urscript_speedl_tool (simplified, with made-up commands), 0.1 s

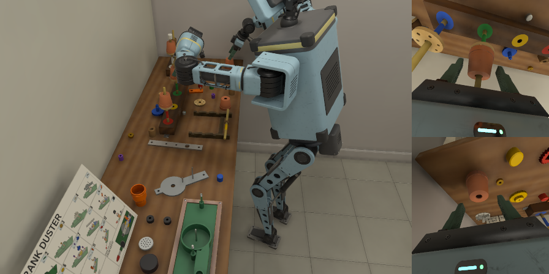R 132 971 1896, -47 88 5, -12 0 -99, 74. L -168 867 1537, -47 88 6, -12 0 -99, 74. Base. Camera 1877, -1 65 76, 100 2 0

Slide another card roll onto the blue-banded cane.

right: speedl(in_tool([0.000, 0.000, 0.000, 0.00, 0.00, 0.00]), a=5)
right: rq_move(83)
left: speedl(in_tool([0.000, 0.000, 0.000, 0.00, 0.00, 0.00]), a=5)
left: rq_move(82)
set_base([0.000, 0.000, 0.00])
